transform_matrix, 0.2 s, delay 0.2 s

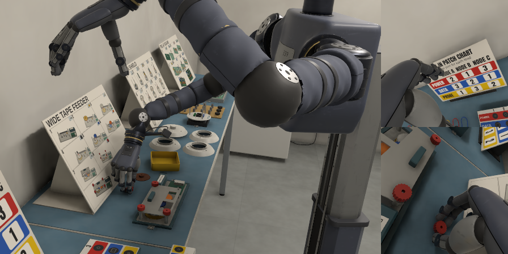R 490 -198 15, 0 0 -100, 37 93 0, 18, tips 15 29 125, 24 62 126, 6 61 126, -10 40 66, -21 39 59. L 559 254 503, 0 0 -100, -100 0 0, 96, tips 15 12 123, 21 -106 124, 4 -106 125, -13 -107 122, -28 -104 102. Base. Camera 475 1068 699, -12 -93 -35, -99 10 7
right matrix: -0.930 0.368 0.001 0.490 0.368 0.930 -0.001 -0.198 -0.001 0.000 -1.000 0.015; gripper: 0.018; thumb: 0.015 0.029 0.125; index: 0.024 0.062 0.126; middle: 0.006 0.061 0.126; ring: -0.010 0.040 0.066; little: -0.021 0.039 0.059
left matrix: 0.000 -1.000 0.000 0.559 -1.000 0.000 0.000 0.254 0.000 0.000 -1.000 0.503; gripper: 0.096; thumb: 0.015 0.012 0.123; index: 0.021 -0.106 0.124; middle: 0.004 -0.106 0.125; ring: -0.013 -0.107 0.122; little: -0.028 -0.104 0.102
base: 0.000 0.000 0.000

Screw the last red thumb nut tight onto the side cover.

right matrix: -0.983 0.182 0.000 0.490 0.182 0.983 -0.003 -0.197 -0.001 -0.003 -1.000 0.030; gripper: 0.000; thumb: 0.017 0.049 0.118; index: 0.022 0.053 0.122; middle: 0.006 0.050 0.121; ring: -0.010 0.040 0.062; little: -0.020 0.039 0.056
left matrix: 0.000 -1.000 0.002 0.560 -1.000 0.000 0.000 0.254 0.000 -0.002 -1.000 0.503
